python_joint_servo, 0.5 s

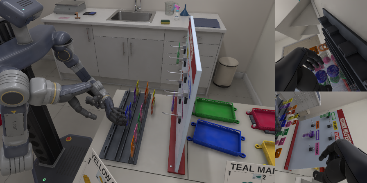R joints 54 82 -18 87 88 -102 -53, 497 -319 383, 60 0 -80, 30 93 23, 16, tips 15 25 125, 15 68 126, 7 44 74, -10 41 66, -21 39 60. L joints 24 24 -69 109 5 -45 -57, 512 -60 91, 93 -1 -37, 0 100 0, 53, tips 16 -11 124, 21 -79 126, 4 -79 125, -13 -79 122, -27 -77 109. Torso joints 451. Base. Camera 705 -726 788, -15 78 -60, 98 18 0
right.servo_j([0.937, 1.423, -0.308, 1.513, 1.538, -1.788, -0.930])
right.gripper.move(0.016)
right.move_thumb(0.015, 0.025, 0.125)
right.move_index(0.015, 0.068, 0.126)
right.move_middle(0.007, 0.044, 0.074)
right.move_ring(-0.010, 0.041, 0.066)
right.move_little(-0.021, 0.039, 0.060)
left.servo_j([0.415, 0.425, -1.199, 1.899, 0.079, -0.792, -0.991])
left.gripper.move(0.053)
left.move_thumb(0.016, -0.011, 0.124)
left.move_index(0.021, -0.079, 0.126)
left.move_middle(0.004, -0.079, 0.125)
left.move_ring(-0.013, -0.079, 0.122)
left.move_little(-0.027, -0.077, 0.109)
torso.move(0.451)
base.move(0.000, 0.000, 0.000)

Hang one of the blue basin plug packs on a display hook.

right.servo_j([0.938, 1.423, -0.307, 1.514, 1.539, -1.788, -0.929])
right.move_thumb(0.015, 0.024, 0.125)
right.move_little(-0.021, 0.039, 0.059)
left.servo_j([0.096, 0.836, -0.973, 1.761, 0.220, -0.991, -0.815])
left.gripper.move(0.050)
left.move_thumb(0.015, -0.013, 0.124)
left.move_index(0.021, -0.077, 0.125)
left.move_middle(0.004, -0.078, 0.125)
left.move_ring(-0.013, -0.078, 0.121)
left.move_little(-0.027, -0.076, 0.109)
